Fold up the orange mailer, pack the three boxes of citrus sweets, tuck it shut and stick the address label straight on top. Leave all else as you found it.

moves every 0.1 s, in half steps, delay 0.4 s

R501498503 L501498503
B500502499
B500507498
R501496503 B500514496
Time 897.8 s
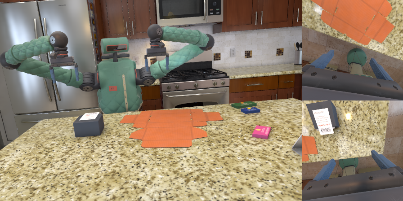C514 R383539541500600500401500485110e275505604 L507537576500600500401500485110e600501660

B500521494
B500527492
B500534490
B501540489
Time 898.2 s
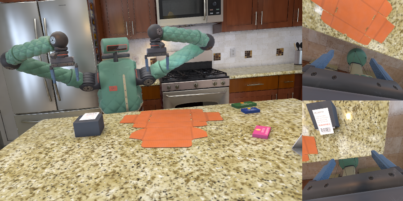C514 R384539542500600500401500486110e278505606 L509537576500600500401500486110e602501660

B501545487
B501551485
B500555484
B501559483
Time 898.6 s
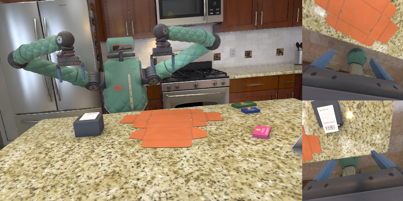C514 R394539545500600500401500489110e288504612 L519537576500600500401500489110e615501657

B501562482
B501565482
B501567481
B501567481
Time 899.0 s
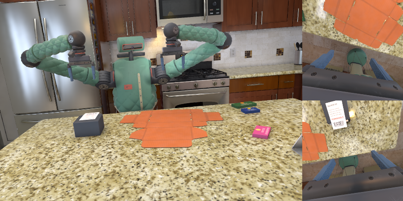C514 R408539550500600500400500493110e306505621 L535537574500600500400500493110e634501651

B501568481
B501568480
B501566481
B501564482
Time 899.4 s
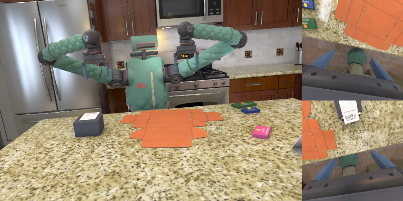C514 R425539553500600500400500498110e323505628 L553537572500600500400500498110e652501645

L496496502 B501562482
B501557483
B501553485
B501548486
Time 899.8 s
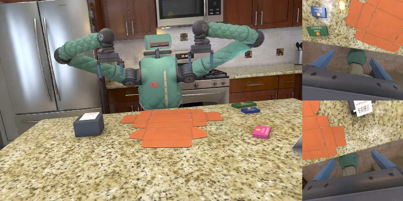C514 R446539557500600500400500504110e352505640 L575537568500600500400500504110e682501633

B501543487
B500537490
B500531492
B500523493
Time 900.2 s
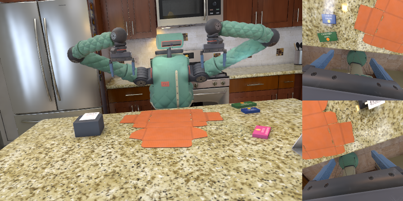C514 R461539559500600500400500509110e371505646 L591537564500600500400500509110e700501624

B500517495
B500510497
hold
hold
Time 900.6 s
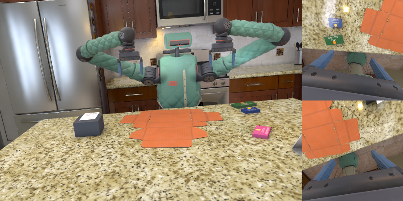C514 R471539560500600500401500512110e383505649 L600537561500600500401500512110e711501618

hold
hold
hold
hold
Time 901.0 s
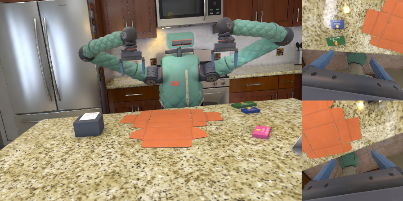C514 R472539560500600500401500512110e385505650 L601537561500600500401500512110e713501617

hold
hold
hold
hold
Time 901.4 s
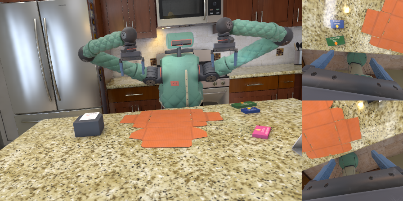C514 R472539560500600500401500512110e385505650 L601537561500600500401500512110e713501617

R516498498502526472494 L492506490500500500493
R532498493507550444488 L484514474500500500486
R535504480514564432500e469554513 L478518465
R535508466520566431487e476550508 L476518464500500500488
R537508460525564435500e480550501 L480516469
R539508457531566436494e481556496 L481518470500500500494
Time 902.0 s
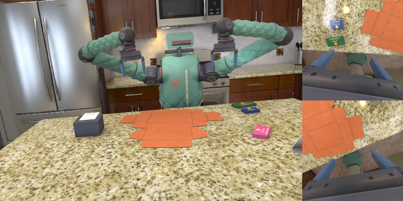C514 R475539560518598501406517529106e382509652 L600539558500600501401500512101e711501615

R540508452537566438500e486550493 L483516469
R538508448540564440494e488544492 L484518467497500501493
R533508448541562443500e492540490 L483518469
R532510446543560447494e494534491 L483518469500500500493
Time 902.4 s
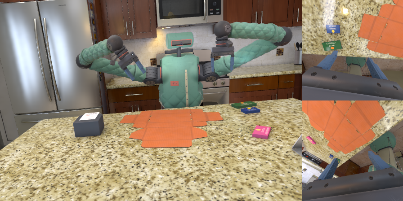C514 R482541553556583499439543566087e378517654 L596542552500600501401500512083e708501611

R528510444545558448500 L483516469
R528510441548558448495 L481516468499500502493
R525512442549556449500 L483516469e470502470
R525512442549556449494 L484516467500500500494e467500470
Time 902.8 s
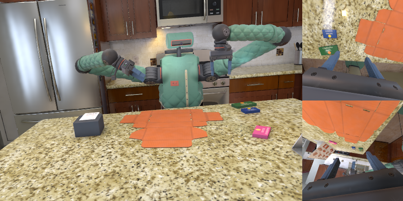C514 R490544540584552484500529596075e374527654 L591547544500600501401500512069e702501605

R521512444548554451500 L483516469
R515514445548554451494 L483518469500500500493
R512514447545554451500 L483518469
R508514450544554450494 L483518469497502501493
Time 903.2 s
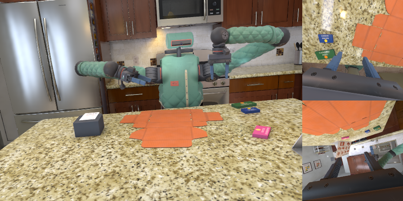C514 R494546529589532466538493592064e374530653 L587551537500600500401500512056e698501601

R502514455545554448500 L484518467
R495514461545554448494 L483516469499500502494e465506469
R488514465545556448500e520488467 L483516469
R480516469543558447495e517496468 L483516469500500500493
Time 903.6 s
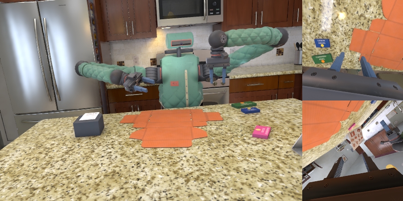C514 R497550516577516438558442557052e376529649 L582555529500600500401500513042e691502595

R472520476543560447500e521494466 L483518469
R469516481542560449494e521490466 L481516468500500500493
R467518487543560447500e524486465 L484516467
R464518492543562447494e525486464 L483518469497500501494
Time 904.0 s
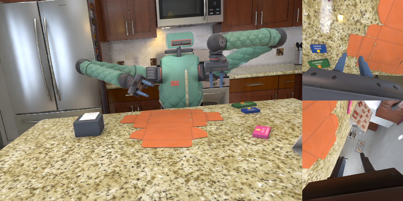C514 R494554508552515416542410510041e379526645 L578560522500600500401500513029e686503590

R462518496544562450500 L483518469
R461520500544564450494 L481518470499500502494
R458522505544566450500e530482463 L484522470
R460522509544568453495e534478460 L486526471500500500497
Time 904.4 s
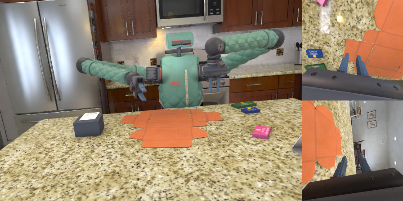C514 R486559504521529407501404471029e382523640 L574564514500600500401500513016e680504585

R462518513545566455500e534480460 L485526475
R466520518548568455494e534488458 L486528478500500500495
R465520522549568456500e533492459 L490532479
R469518525551570457496e535496456 L491536482
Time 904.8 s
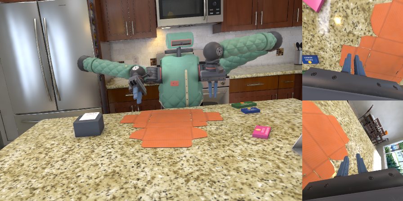C514 R478564504497552414456422455018e386520636 L571568508500600500401500513005e676506582

R472516527554568459500e531502458 L492538487
R478516529557566459494e528516456 L496540492
R483510529557564459500e526518458 L499540497
R485516529555558462500 L502540501
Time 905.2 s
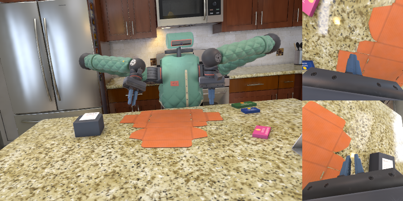C514 R470569508482584449412464471005e392516629 L567576503500600501401500513000e670510577

R495546518536536476500 L501540503
R500584507e505548472 L502540501
R502606504e502548475 L502540501
R502600504e503544478 L503538502
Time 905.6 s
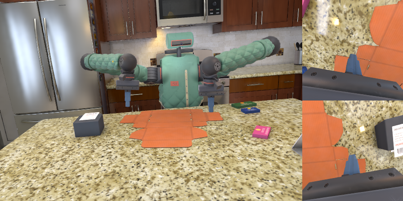C514 R465573514496600494400497508000e396519623 L567586501500600501401500513000e669514575

R501570503 L502530504
R502534501 L502520504
R503512502 L501514503
R503510502 L503512502
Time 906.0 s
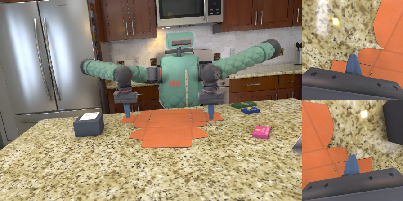C514 R465593515500600500401500513000e395527621 L567595501500600501401500513000e670518574

R502506501 L502508501
L502502501
hold
hold
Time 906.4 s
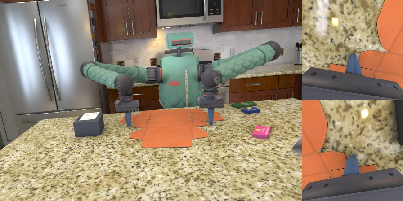C514 R465599515500600500401500513000e394530620 L567599502500600500401500513000e670520573

R516502498 L488500504e478502490
R527498496 L478498507
R527496496 L478496507
R513494499 L492492504
R508484503 L497484505
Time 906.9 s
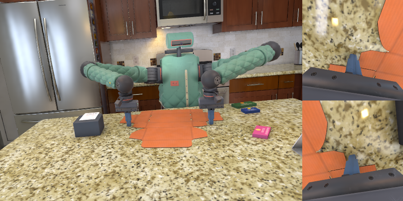C514 R465599515500600500401500513000e394530620 L567599502500600500401500513000e670520573

R508474503 L495472504
R513458502 L489460505
R521450502e521484483 L484452506
R530448499e526480479 L474448506
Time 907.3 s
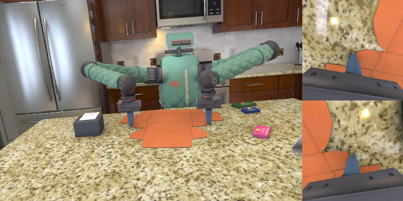C514 R468598514499600500401499513000e396529618 L564598502501600501401501513000e667519573

R530462499 L474460506
R496510502 L507510500
R459562506 L542562495e521538495
R472564505 L531564497
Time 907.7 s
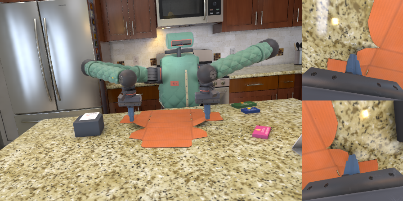C514 R470591514499600500401499513000e397527618 L562591502501600500401501513000e666516573

R504524501 L499524502
R526476501 L477476509
R533444501e529480476 L472444510
R549438499e540474467 L456438511
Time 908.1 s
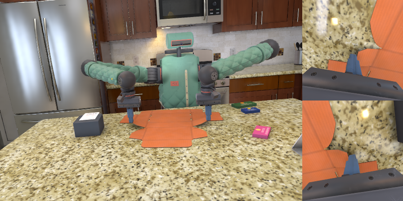C514 R467597514500600500401500513000e396529619 L565597502500600501401500512000e668518573

R562452494 L443454509
R577470490 L427472508
R584492487 L418490510e423500474
R580514489 L420512511e424510473
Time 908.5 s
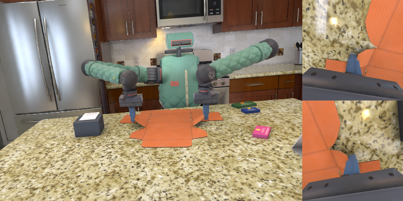C514 R473589514500600500401500513000e399525617 L558589503500600500401500513000e664515572

R567530495 L434530511e436522473
R546538500 L459542511e455530477
R529538500 L477540506
R514530500 L491528503
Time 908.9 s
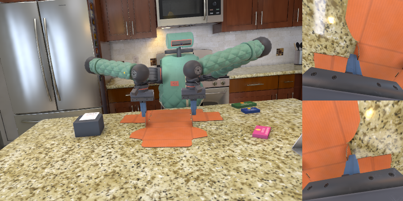C514 R489587511500600500401500513000e408523609 L542587505500600501401500513000e651513569

R507516500 L498516503
R498484503500500500500 L508486503
R485456504e503488502 L520456499
R453438509e485484519 L551440496
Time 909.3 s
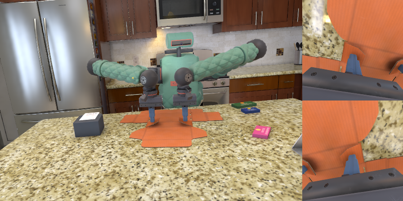C514 R496596511500600500401500513000e411526605 L535595506500600501401500513000e645516566

R422440515e465494534 L583442496
R409462530e450506546 L600462505
R417486547e449512547 L596486522
R442500572e448512552 L578500553
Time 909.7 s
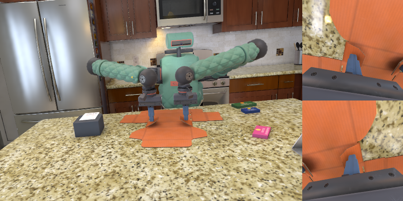C514 R492589511500600500401500513000e409523608 L540590505500600500401500513000e649514568

R474502591e453510551 L553504582
R490504604e456510550 L540506597e554498527
R493506606e459512550 L535502601e550496527
R496506606e462512549 L532504602500500500500e547500527
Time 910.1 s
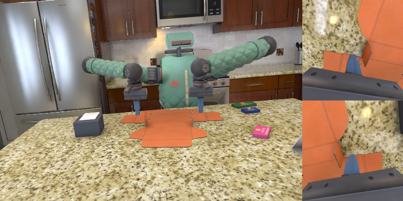C514 R475585521500600500401500513000e396523621 L559585510500600500401500513000e667512575

R498506605e463514550 L532506599e545504526
R498508605e463516550 L533508600e545506526
R497510600e467518548 L531512596e540508523
R500536589e471526539 L526536586e531516514
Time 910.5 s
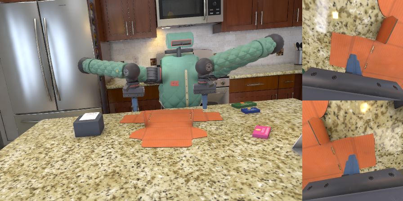C514 R473586540500600499401500513000e388524631 L566586528500600500401500513000e678510581

R503556567e481530521 L517558565e517526500
R503554538 L510554536
R502532511 L504532512
R503512502 L503512502
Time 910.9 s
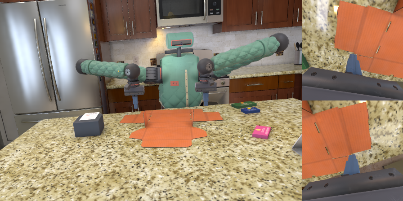C514 R472589561500600499401500513000e379526645 L572589548500600499401500513000e689510589

L502502504
R502500504
hold
R505500503 L501500503
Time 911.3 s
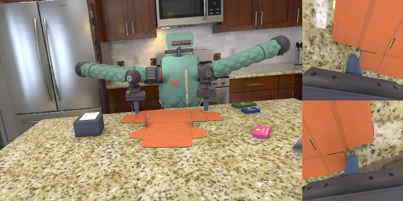C514 R472599568500600500401500513000e376531649 L573599555500600500401500513000e692514589

R515500506 L488498507
R527498506 L479498510
R524496504 L483496508
R513494502 L495494504
R509484501 L498484503
R509474501 L495474504
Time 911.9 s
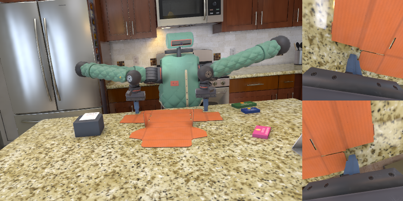C514 R473599568500600500401500513000e377531647 L572599556500600500401500513000e690513588

R513460502 L491462503e488486499
R520454499e513478485 L483454503e484480499
R528450497 L475450505
R528460497 L475460505
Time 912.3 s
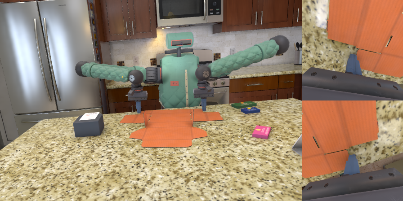C514 R475597568499600500401499513000e377530646 L571597556501600500401501513000e689512588

R496512502 L507512500
R462560506 L539560495e529542500
R473560504 L529562496e518538495
R506524499 L497526501e492514487
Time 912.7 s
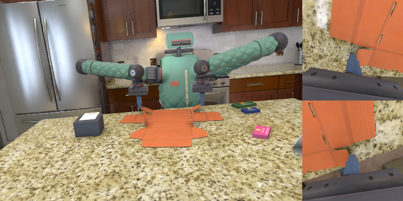C514 R478588568499600500401499513000e379525645 L567588557501600500401501513000e686507588

R527478499 L477478506e476492486
R533448501 L473448508e471480490
R547440498 L457440510e460474485
R562452494 L442454511e445476475
